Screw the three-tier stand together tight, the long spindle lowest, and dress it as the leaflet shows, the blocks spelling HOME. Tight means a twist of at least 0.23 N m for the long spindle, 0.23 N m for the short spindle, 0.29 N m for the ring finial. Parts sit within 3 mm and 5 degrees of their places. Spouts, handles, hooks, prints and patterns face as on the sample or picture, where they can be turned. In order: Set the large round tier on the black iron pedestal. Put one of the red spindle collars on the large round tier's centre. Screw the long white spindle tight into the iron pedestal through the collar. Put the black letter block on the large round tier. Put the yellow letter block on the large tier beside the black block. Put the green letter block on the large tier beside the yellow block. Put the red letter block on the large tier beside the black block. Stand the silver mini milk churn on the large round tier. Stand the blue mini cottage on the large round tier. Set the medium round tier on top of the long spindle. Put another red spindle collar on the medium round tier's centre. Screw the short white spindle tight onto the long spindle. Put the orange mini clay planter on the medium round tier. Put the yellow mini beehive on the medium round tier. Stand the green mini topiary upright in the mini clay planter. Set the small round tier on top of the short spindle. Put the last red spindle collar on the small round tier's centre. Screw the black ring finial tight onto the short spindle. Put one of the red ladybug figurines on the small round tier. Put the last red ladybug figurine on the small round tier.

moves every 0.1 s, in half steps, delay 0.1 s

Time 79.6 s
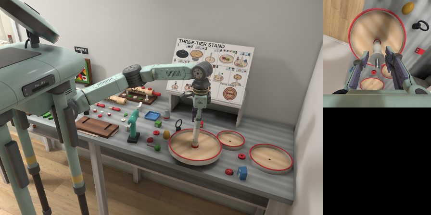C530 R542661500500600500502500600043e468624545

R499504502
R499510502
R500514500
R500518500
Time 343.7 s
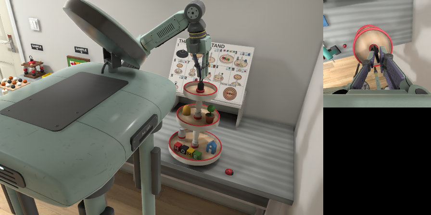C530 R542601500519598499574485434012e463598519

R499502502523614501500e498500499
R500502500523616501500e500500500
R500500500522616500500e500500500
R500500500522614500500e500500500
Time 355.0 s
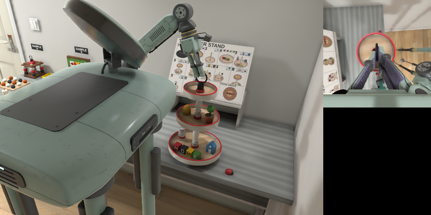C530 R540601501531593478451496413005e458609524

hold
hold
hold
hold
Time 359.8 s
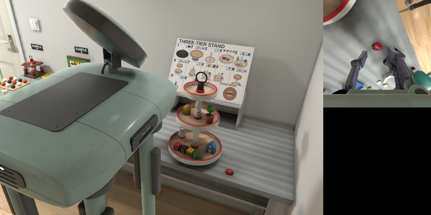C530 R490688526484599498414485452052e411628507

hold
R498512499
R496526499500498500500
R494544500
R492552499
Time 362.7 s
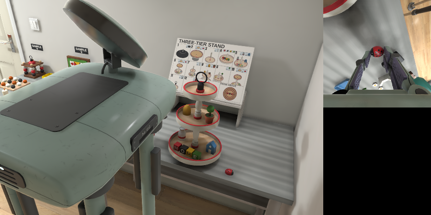C530 R490690526485599497421486440035e411629507

R504468495503460499500
R502468494503460499500
R503468493503460499500
R502470490502460501500
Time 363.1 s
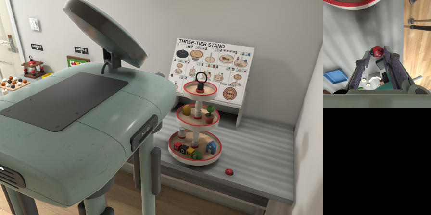C530 R490683524486599495442488420035e411623505

R502468490502460501500
R502468490502460501500
R502470490503460499500
R502470490502460501500
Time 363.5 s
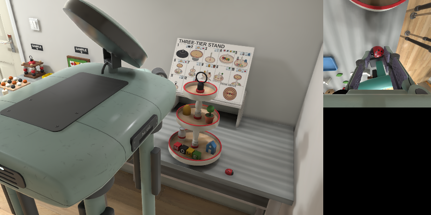C530 R491677522488599493467489406035e411618503

R501470487502460501500
R501468487500460500500
R501468487500460500500e495490490
R501468487502460501500e496504499
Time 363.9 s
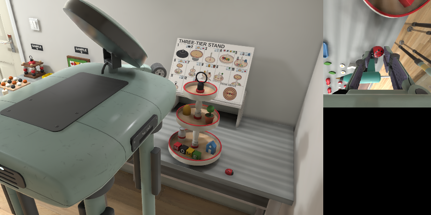C530 R491670520490599491495490401035e411612499

R501472487501460503500e498496495
R501470487499460502500
R501468487499460502500e500486489
R501468486499460502500e497500497
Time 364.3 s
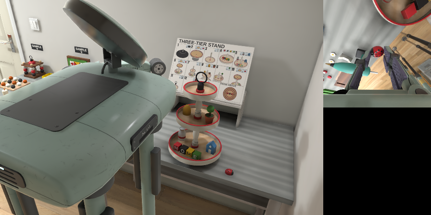C530 R491664517492599489523491403035e410610497

R501470486499458502500e498498495
R501470487499460502500e498504499
R501468486500460504500e499498497
R501472486499460504500e500494496
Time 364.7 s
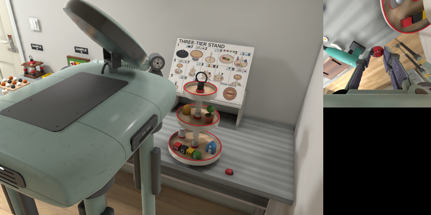C530 R491658514494599487550492414035e409610496

R501470486499460504500e499498497
R501470486499460504500e498494495
R502470484499460504500e500494496
R501470486499460504500e499496497
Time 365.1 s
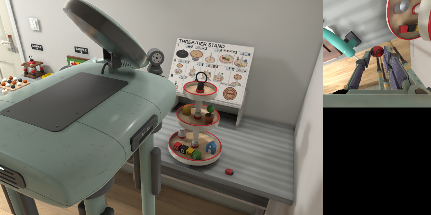C530 R491651511495599485573493432035e409609495

R501470486499460504500e499506504
R501472486499460504500e501504503
R500472483496460505500e500504504
R500472483496460505500e501500503
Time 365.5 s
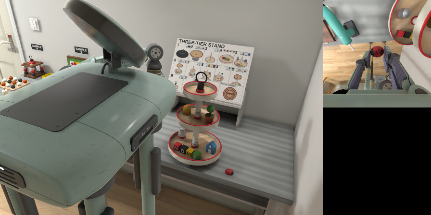C530 R492645508498599483589495456035e409609495

R502474484498460506500e500490494
R502478484498460506500e500494496
R501480486498460506500e500496496
R500486489497466503500e498504499
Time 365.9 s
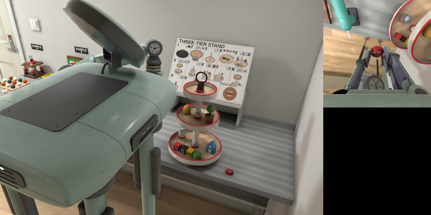C530 R492640505499598481599498483035e409608494

R501494492497472503500e498498495
R500500494497480503500e498502499
R501504496499486502500e500508506
R500504500
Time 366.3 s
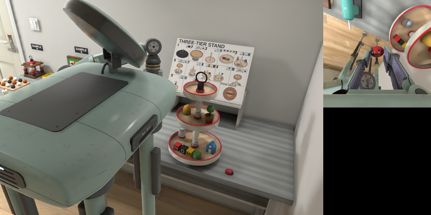C530 R492639503500598479600500502035e409608494

R500502500500498500500
hold
R500500500
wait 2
R506490507503496499500
R516476515505490498500e512484503
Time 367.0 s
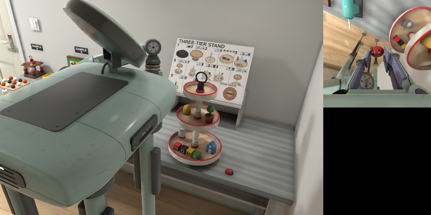C530 R492639503501598479600500503035e409609495

R528456526510480497500e524488520
R538438534512472496500e533482526
R547428540514468492500e541480531
R553422540513464490500e544470524
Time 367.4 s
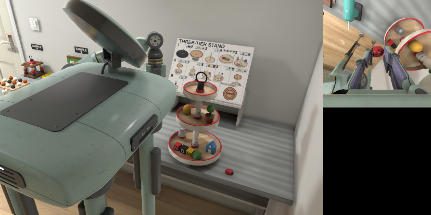C530 R497631508505599485599497516035e413606498

R557426535513464490500e550474526
R563428525511464489500e550464515
R573438505508466490500e552454505
R582446487506466491500e561458513
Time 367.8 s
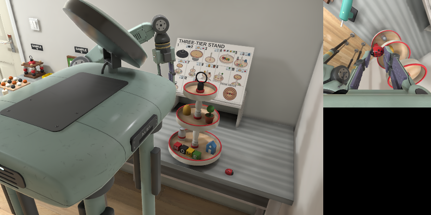C530 R509616515514599496591489540035e423600502

R586460472505466493500e571480532
R585470464505464493500e573484533
R569488467503468499500e563488527
R549500474499472502500e553494523
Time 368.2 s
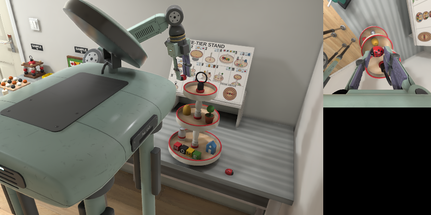C530 R526607510519598504578483560035e437593507

R527512487499482504500e534502518
R510514495499490504500e517504511
R501510498e507502505
R498504499499498502500e502500501
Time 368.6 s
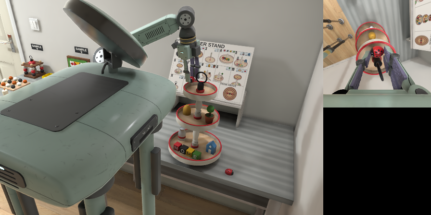C530 R533608507516599506569485571035e445593510

hold
hold
hold
R506506496
R510514491
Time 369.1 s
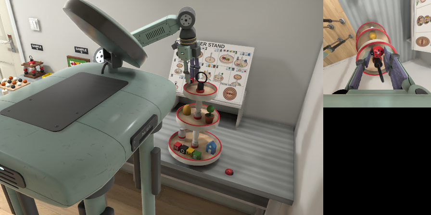C530 R532608507515599506568485572035e445593510

R509526493
R503534497
R500532500
R500522500
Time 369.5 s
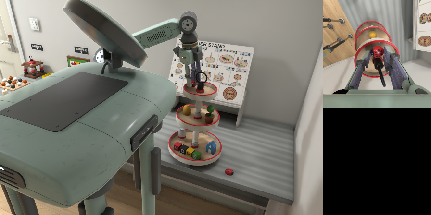C530 R534613505515599506568486572035e445594511

R500512500
R500504500500498500510
R499500502500498500507
R500500500
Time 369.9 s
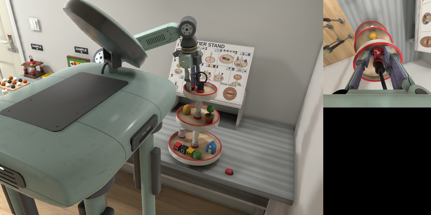C530 R534616505515599506568485572035e444595511

hold
R500500500
hold
hold
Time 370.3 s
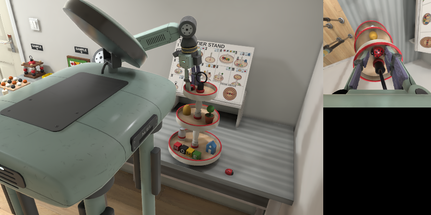C530 R534616505515599506568486572042e444595511

hold
R498486499e506500502
R496470499
R499452497502504494500
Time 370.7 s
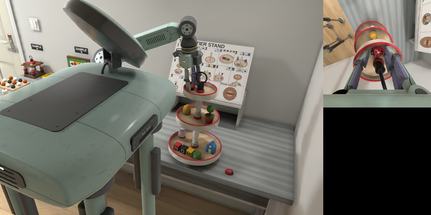C530 R534615505515599506568486572042e444595511

R505444493504506491500
R523450490504506491500e526490504
R543468484503506493510e548496515
R561488475501508496500e566502524
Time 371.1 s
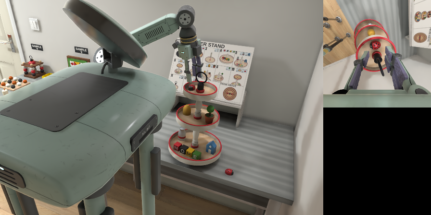C530 R535605504520598507569481570042e447592511

R569502460503510499500e577502522
R572514438506518500500e584502520
R567522423507524503500e587502515
R561524421507526505500e591502510
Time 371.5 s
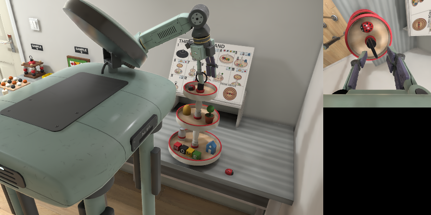C530 R548605496522597508574479564052e462593515

R556524429503522508500e589504503
R545530447502516511500e577504500
R532534463501512513500e559504497
R515530482500506511500e535504499
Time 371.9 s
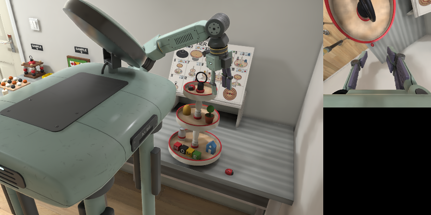C530 R560610482517598508584481550052e480593515

R505524493501504509500
R500514500
hold
R500500500
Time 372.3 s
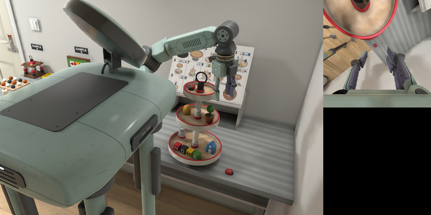C530 R562615479510599509587487547052e485593515

hold
hold
B496496500
B488489500
B479481500
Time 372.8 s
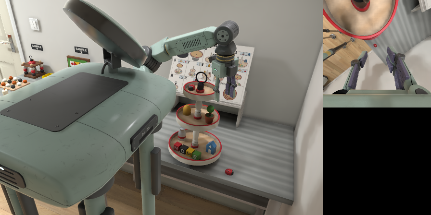C530 R562615479511599508587487547052e485593515

B471473500
B464466500
B459462500
B457461500
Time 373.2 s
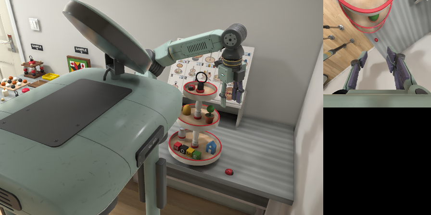C530 R567615465511599508587487547052e490593501

B456460500
B457460500
B460463500
B465468500
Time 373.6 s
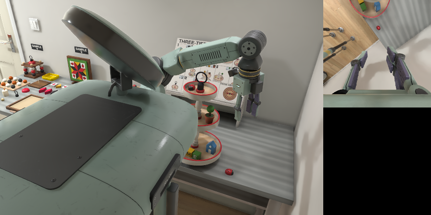C530 R574615441511599508587486547052e497593477

B472474500
B479481500
B488488500
hold
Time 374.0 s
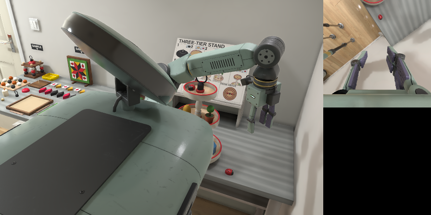C530 R579615426511599509587486547052e503593461

hold
hold
hold
hold
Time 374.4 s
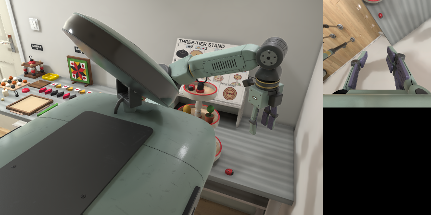C530 R580615424511599508587487547052e503593460

hold
hold
R497512507502504501500
R493528519501512503500
R486556535502522505500
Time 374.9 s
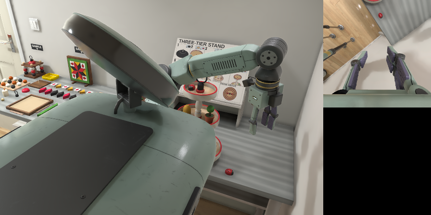C530 R580616424511599509588486546052e503594460

R481576548503528508500
R477592553506534513500e481568542
R477596553505534515500e485570539
R478598551506534517500e476548527
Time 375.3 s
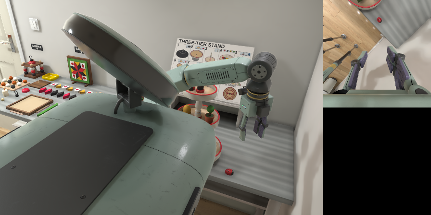C530 R576630433507599509595491529052e499604467

R480598550506534517500e470530516
R485598550504536517500e479536515
R492604553502536516500e482534514
R502602555502536511500e482528512
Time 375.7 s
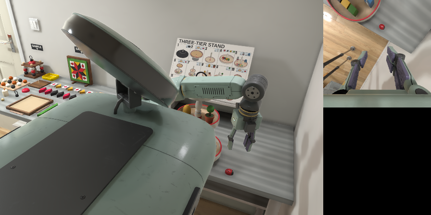C530 R572650443498599512600502504052e495614472

R509598555502536507500e486536514
R517598556501538503500
R521598556500536500500
R520584547500532500500
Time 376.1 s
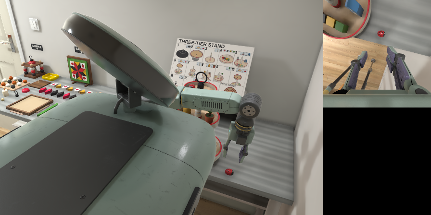C530 R574672455494599514597509478052e492622475

R516570536500528500500
R512550524501520498500
R508534514501512498500
R504516506
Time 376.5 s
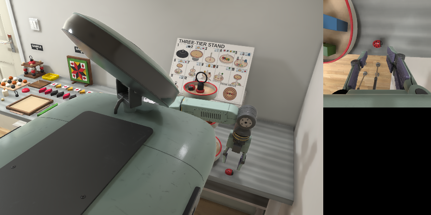C530 R577687462497599514591509459052e492631477

hold
hold
hold
hold
R499512504
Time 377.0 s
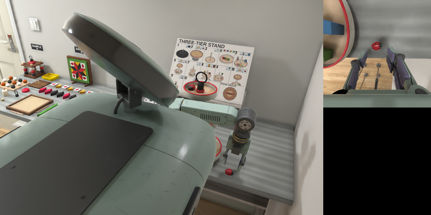C530 R578689463498599515590508457052e492632478

R500526506
R499544508
R499550508
R500544506
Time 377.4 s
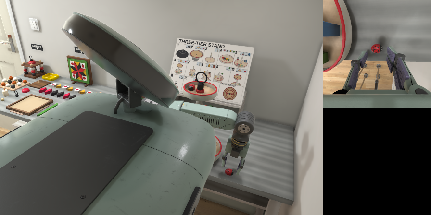C530 R578695464498599515590509457052e492634478

R499530504
R499514502
hold
R500500500
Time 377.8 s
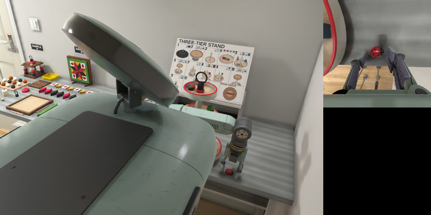C530 R578700465498599515590508457052e491638478

R500500500500500500479
hold
hold
hold
hold
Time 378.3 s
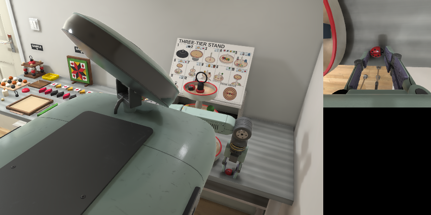C530 R578700465498599515590508457037e491638478

hold
hold
hold
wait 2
R501484498
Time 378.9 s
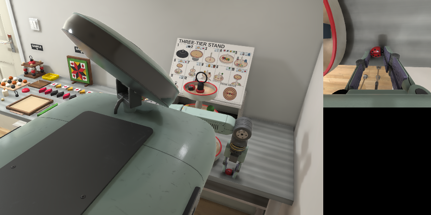C530 R578700465498599515590508457035e491638478

R500466496500502500500
R500444494499510502500
R500430494499520502500e497476497
R498420499497530501500
